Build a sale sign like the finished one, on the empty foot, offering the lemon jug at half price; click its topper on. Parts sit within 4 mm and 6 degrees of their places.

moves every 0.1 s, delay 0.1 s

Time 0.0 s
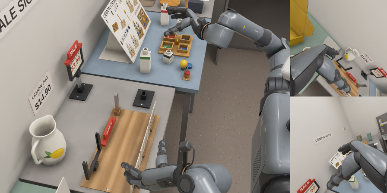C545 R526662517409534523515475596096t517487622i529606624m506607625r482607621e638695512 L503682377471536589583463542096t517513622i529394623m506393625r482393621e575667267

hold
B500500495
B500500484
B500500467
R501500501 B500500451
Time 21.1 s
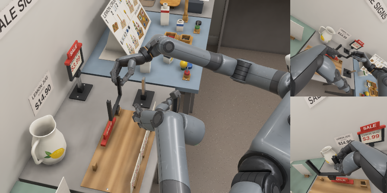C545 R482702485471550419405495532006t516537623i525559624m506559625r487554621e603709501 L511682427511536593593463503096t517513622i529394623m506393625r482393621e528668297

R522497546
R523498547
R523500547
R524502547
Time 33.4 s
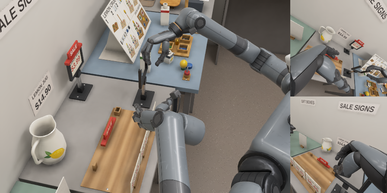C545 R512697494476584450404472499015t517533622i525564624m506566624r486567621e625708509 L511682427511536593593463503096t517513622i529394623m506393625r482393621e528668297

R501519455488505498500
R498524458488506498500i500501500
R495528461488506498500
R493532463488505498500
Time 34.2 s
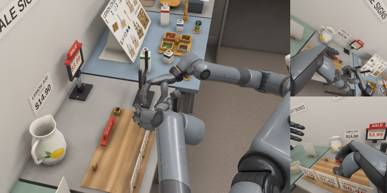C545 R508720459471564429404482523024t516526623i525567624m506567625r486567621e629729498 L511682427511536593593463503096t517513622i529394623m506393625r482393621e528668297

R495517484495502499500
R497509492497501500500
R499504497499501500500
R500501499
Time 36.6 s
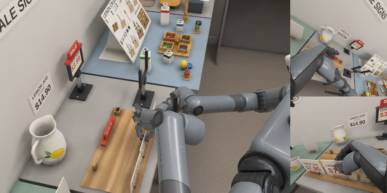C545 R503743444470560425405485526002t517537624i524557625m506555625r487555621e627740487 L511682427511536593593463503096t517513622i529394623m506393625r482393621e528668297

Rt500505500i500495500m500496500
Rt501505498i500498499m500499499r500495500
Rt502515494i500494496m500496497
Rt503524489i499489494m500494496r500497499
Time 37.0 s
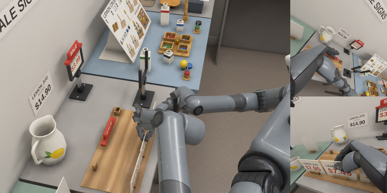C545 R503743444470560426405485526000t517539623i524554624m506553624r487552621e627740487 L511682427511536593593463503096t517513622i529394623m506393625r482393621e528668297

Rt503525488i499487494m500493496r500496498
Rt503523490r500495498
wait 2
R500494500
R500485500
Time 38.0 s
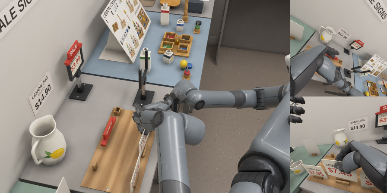C545 R503726443470560425405486526000t517541623i524555624m506553624r487550621e622736491 L511682427511536593593463503096t517513622i529394623m506393625r482393621e528668297

R498450508
R496453515
R492457525500500499500
R489462533
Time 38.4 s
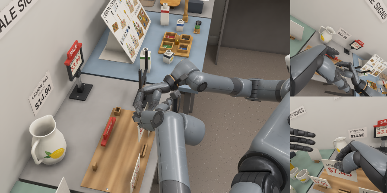C545 R502707448471560425405486526000t517541623i524555624m506553624r487550621e615726497 L511682427511536593593463503096t517513622i529394623m506393625r482393621e528668297

R488464537500500499500
R488466538500500499500
R489467539500500499500
R491469540500500499500
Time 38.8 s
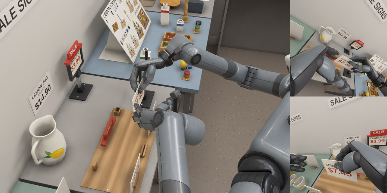C545 R496691464472560425404488526000t517541623i524555624m506553624r487550621e609714501 L511682427511536593593463503096t517513622i529394623m506393625r482393621e528668297

R494475544
R497481548m500494497r500495498
R502489550500501499500
R507496551
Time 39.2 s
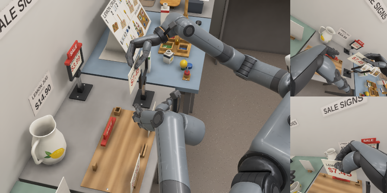C545 R494681484472560425404489526000t517541623i524555624m506553624r487550621e606705504 L511682427511536593593463503096t517513622i529394623m506393625r482393621e528668297

R510502551
R512505551
R511505547
R510505541
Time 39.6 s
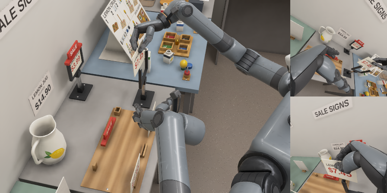C545 R500682509472560425404489527000t517541623i524555624m506552624r487549621e607701506 L511682427511536593593463503096t517513622i529394623m506393625r482393621e528668297

R507504529
R504502517
R502500508
hold
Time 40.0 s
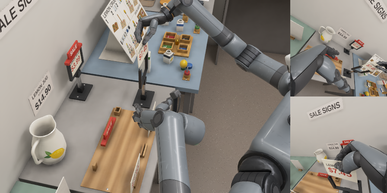C545 R502683518472560425404489527000t517541623i524555624m506552624r487549621e607699507 L511682427511536593593463503096t517513622i529394623m506393625r482393621e528668297

hold
hold
hold
R500501500500498501500
R501502499500496502500
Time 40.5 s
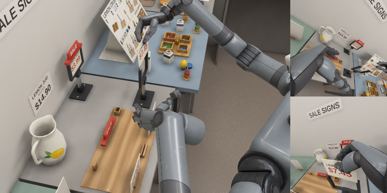C545 R502683518473560425404489526000t517541623i524555624m506552624r487549621e607698506 L511682427511536593593463503096t517513622i529394623m506393625r482393621e528668297

R501503499501495504500
R501504499501494505500
R501503499500494504500
R501502499500496502500
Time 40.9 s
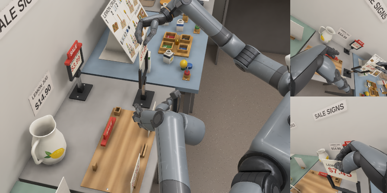C545 R502685518476559423403482517000t517541623i524555624m506552624r487549621e605699506 L511682427511536593593463503096t517513622i529394623m506393625r482393621e528668297

R500501500501498501500m500495498r500495497
hold
hold
R501501500499500500500i499486494r500497498
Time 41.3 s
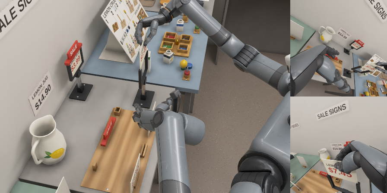C545 R502685518476560423403482516000t517541623i524555624m506552624r487549620e604699505 L511682427511536593593463503096t517513622i529394623m506393625r482393621e528668297

R501503500
R500506500
R500509500
R500515500
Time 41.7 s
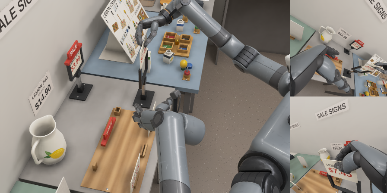C545 R502688518476559423403482516000t517541623i524555624m506552624r487549620e605700505 L511682427511536593593463503096t517513622i529394623m506393625r482393621e528668297

R500521500
R500526500
R500529500
R500530500e506512498
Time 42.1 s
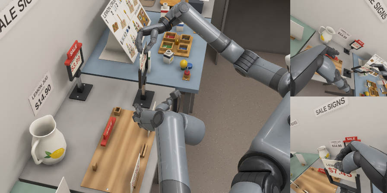C545 R502699518477559423403482516000t517541623i524555624m506552624r487549620e606706504 L511682427511536593593463503096t517513622i529394623m506393625r482393621e528668297

R500527500500500501500e505510498
R501521500
R501513499
R500506500
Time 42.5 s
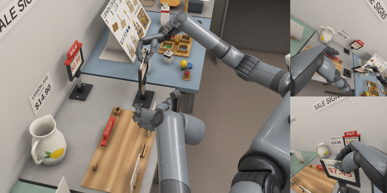C545 R503708518476559423403481516000t517541623i524555624m506552624r487549620e608710503 L511682427511536593593463503096t517513622i529394623m506393625r482393621e528667297

hold
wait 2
R500501500t501512496i499493497m500498499r500499499
Rt500499500i500499500m500499500r500499500
Ri500501500m500501500r500501500
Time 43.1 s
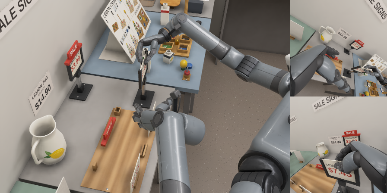C545 R502708518476559423403481516000t517539623i524556624m506553624r487550620e608710503 L511682427511536593593463503096t517513622i529394623m506393625r482393621e528667297

R500500500t500499500i500502500m500502500r500502500
Rt500499500i500502500m500503500r500503500
Rt500498500i500503500m500503500r500503500
Rt500491500i501508500m500510500r499509500
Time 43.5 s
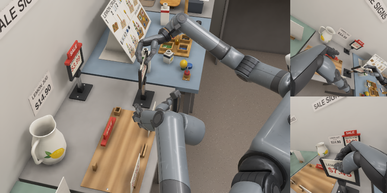C545 R502709518476559423403481516003t517538623i524558624m506556624r487552620e608710503 L511682427511536593593463503096t517513622i529394623m506393625r482393621e528668297

Rt500489500i501510500m500511500r499510500
Ri501507500r499511501
Rr499508501
Rm500502500
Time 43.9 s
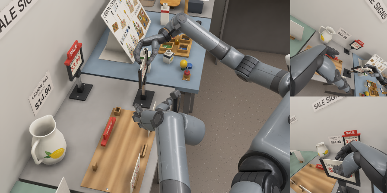C545 R502709518476559423403481516023t517527623i525567624m506566624r486565621e608710503 L511682427511536593593463503096t517513622i529394623m506393625r482393621e528667297

hold
R500496500t500497500i500502500m500502500r500503500
R500491500m500502500
R501481501
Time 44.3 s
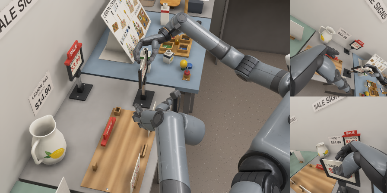C545 R502707518476559423403481516027t517525623i525569624m506568624r486568621e608709503 L511682427511536593593463503096t517513622i529394623m506393625r482393621e528667297

R501470503
R497465496502500499500
R489469483505500498500
R481479470508501498500
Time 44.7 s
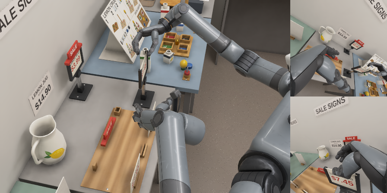C545 R499692514477563426403482515028t517524623i526569624m506569624r485569621e605703504 L511682427511536593593463503096t517513622i529394623m506393625r482393621e528667297

R476491460510502498500
R473498455511502498500
R473500454511501497500
R473500454511501497500e484492493
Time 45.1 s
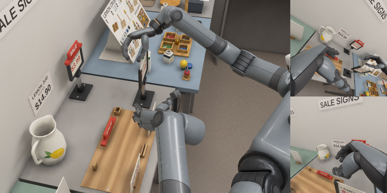C545 R489692497478574436402484515028t517524623i526569624m506569624r485569621e600702502 L511682427511536593593463503096t517513622i529394623m506393625r482393621e528667297

R473501454511502498500
R474502455511502498500
R474504455511502498500
R475513460511502497500
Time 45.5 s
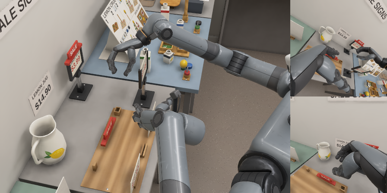C545 R476694475480586452402485515028t517524623i526569624m506569624r485569621e591698497 L511682427511536593593463503096t517513622i529394623m506393625r482393621e528668297

R477526467511501497500
R482537478509501498500
R489545490507501499500
R495549500505501500500
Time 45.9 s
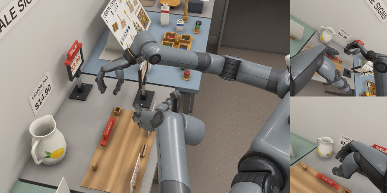C545 R469708468482591463402487514028t517524623i526569624m506569624r485569621e586700491 L511682427511536593593463503096t517513622i529394623m506393625r482393621e528668297

R497551503504501500500
R497548504504501499500
R497542504503500499500e503512497
R498533502502500499500
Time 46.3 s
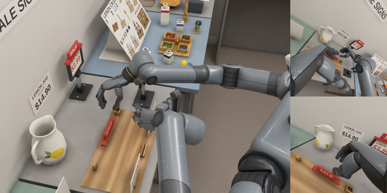C545 R467731470484594469402488514028t517524623i526569624m506569624r485569621e587708489 L511682427511536593593463503096t517513622i529394623m506393625r482393621e528668297

R500523502502501500500
R500512501
hold
hold
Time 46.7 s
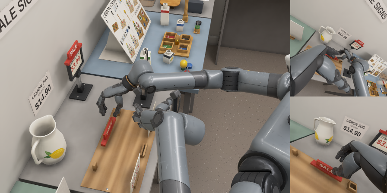C545 R467736470483594470402487515028t517524623i526569624m506569624r485569621e588710488 L511682427511536593593463503096t517513622i529394623m506393625r482393621e528668297

R500500500
hold
R500502499
R499504498
R499510495
R498516490
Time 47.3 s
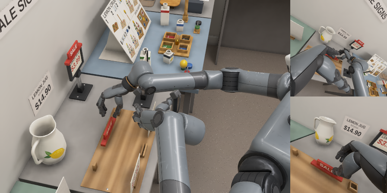C545 R467737469483594470402487515028t517524623i526569624m506569624r485569621e588711487 L511682427511536593593463503096t517513622i529394623m506393625r482393621e528668297

R497520488501500500500t500505500i500496500m500496500r500496500
R497519488
R497516490t500501500i500499500m500499500
R498512492t500508498i500496499m500498499
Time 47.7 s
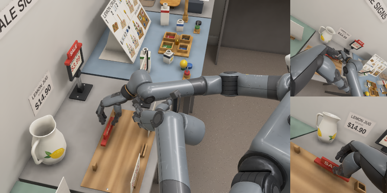C545 R465747464483594471402487515021t517528623i525566624m506566624r486565621e587715484 L511682427511536593593463503096t517513622i529394623m506393625r482393621e528668297

R500506496t500501500i500499500m500499500
R500502499t500506499i500497500m500498500
Rt501514496i499492498m500496499
Rt500498501i500500501m500500501
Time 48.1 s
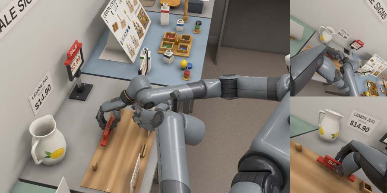C545 R465748463483594471402487515015t517533622i525563624m506564624r486565621e586716483 L511682427511536593593463503096t517513622i529394623m506393625r482393621e528668297

Rt501505499i500497499m500498500r501494500
Rt502520492i499488496m500494498
Rt505538478i498477489m500487494r501494500
Rt506536478i498476489m500488495
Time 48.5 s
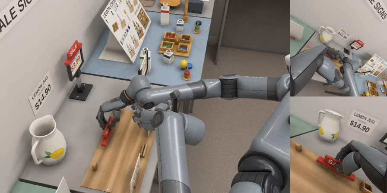C545 R465748463483594471402487515002t517541621i525560624m506559623r486559621e586716483 L511682427511536593593463503096t517513622i529394623m506393625r482393621e528668297

Rt506534479i498475488r500498500
Ri498474488m500489496r500498500
Rm500489495
Rr501492497
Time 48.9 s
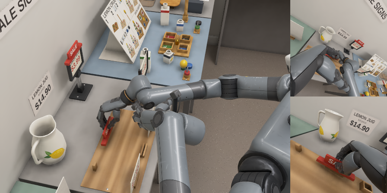C545 R465748463483594471402487515001t517542620i525560624m506559623r486558621e586716483 L511682427511536593593463503096t517513622i529394623m506393625r482393621e528668297

hold
R500496500
R500490500t506534479i498474487r500495498
R501479500
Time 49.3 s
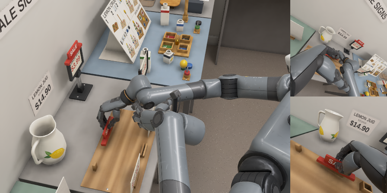C545 R465747463483594471402487515001t517541621i525560624m506558623r487556621e586715484 L511682427511536593593463503096t517513622i529394623m506393625r482393621e528668297

R501465500
R500455500
R500449500e493475507
R501447501
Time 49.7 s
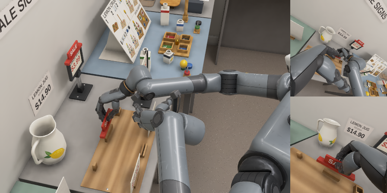C545 R465731463483594471402487515001t517541621i525560624m506558623r487556621e584707486 L511682427511536593593463503096t517513622i529394623m506393625r482393621e528668297

R502446502
R506449507
R512452514
R519456522
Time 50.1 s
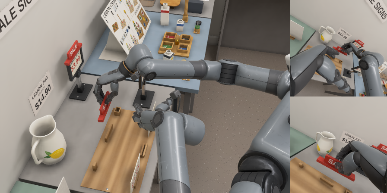C545 R468705466483594471402487515001t517541621i525560624m506558623r487556621e583697490 L511682427511536593593463503096t517513622i529394623m506393625r482393621e528667297

R525463528500499499500
R529471533
R530479537
R530486541e524497520
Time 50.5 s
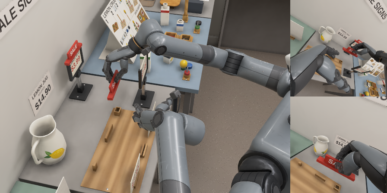C545 R480692480483594471402487514001t517541621i525560624m506558623r487556621e591694498 L511682427511536593593463503096t517513622i529394623m506393625r482393621e528668297

R529494544e525498519
R527500546
R526505546
R525508545
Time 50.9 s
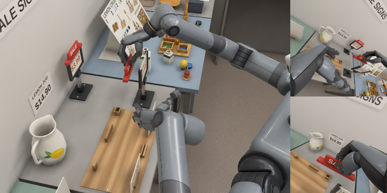C545 R491690497483594471402487514001t517541621i525560624m506558623r487556621e602695505 L511682427511536593593463503096t517513622i529394623m506393625r482393621e528668297

R523508542
R518506534
R512503522
R507502512
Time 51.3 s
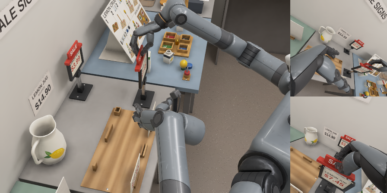C545 R501693514483594471402487514001t517541621i525560624m506558623r487556621e609696508 L511682427511536593593463503096t517513622i529394623m506393625r482393621e528668297

Rt506533480
hold
hold
hold
hold
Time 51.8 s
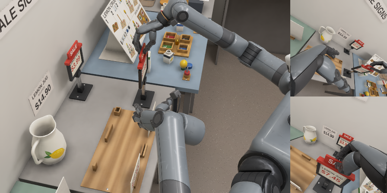C545 R502694516484594471402487514001t517541621i525560624m506558623r487556621e609696508 L511682427511536593593463503096t517513622i529394623m506393625r482393621e528668297

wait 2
R500500499500501502500
R501501499500501504500
R503503499501501506500
R503504500501501507500
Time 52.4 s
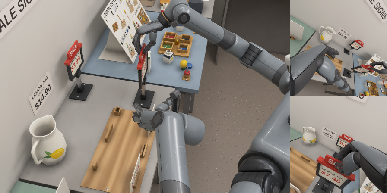C545 R502695515477593472403481515001t517541621i525560624m506558623r487556621e612699509 L511682427511536593593463503096t517513622i529394623m506393625r482393621e528668297

R503503500501501506500
R502502499501500504500
R501501499500500502500
R500500500500500501500
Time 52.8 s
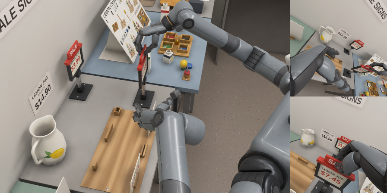C545 R502695515472592473404476515001t517541621i525560624m506558623r487556621e615702509 L511682427511536593593463503096t517513622i529394623m506393625r482393621e528668297

hold
hold
R501501500
R501502500501500500500
R500503500
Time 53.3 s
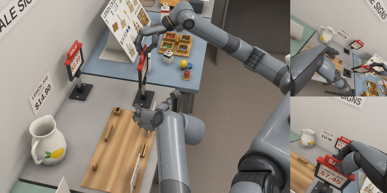C545 R503696516472592474404475515001t517541621i525560624m506558623r487556621e616703509 L511682427511536593593463503096t517513622i529394623m506393625r482393621e528668297

R500503499
R500504499
R500504500
R500504500t507533481i498473486
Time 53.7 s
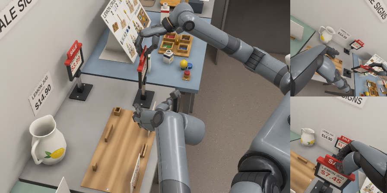C545 R503697515472592474404475515001t517541621i525560624m506558623r487556621e616703509 L511682427511536593593463503096t517513622i529394623m506393625r482393621e528668297

R500504500
hold
hold
R500505500
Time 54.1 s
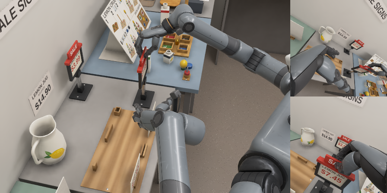C545 R503698515472592474404475515001t518541621i525560624m506558623r487556621e616704509 L511682427511536593593463503096t517513622i529394623m506393625r482393621e528668297

R500509500
R500512500
R500515501
R499517501
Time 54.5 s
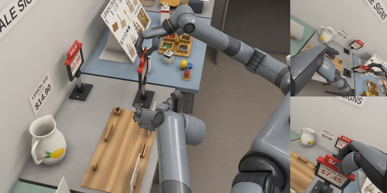C545 R503698515470592475405473515001t518541621i525560624m506558623r487556621e617705508 L511682427511536593593464503096t517513622i529394623m506393625r482393621e528668297

R499519501t505535478i498476489r500495498
R498519501
hold
hold
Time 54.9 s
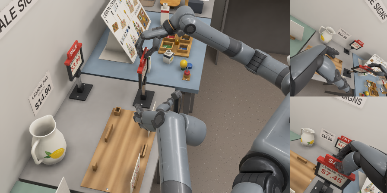C545 R503699515469592475405472515001t518542620i525561624m506559623r487556621e617705508 L511682427511536593593464503096t517513622i529394623m506393625r482393621e528668297

R498515502
R499511502
R499506502498500498500
R498501501
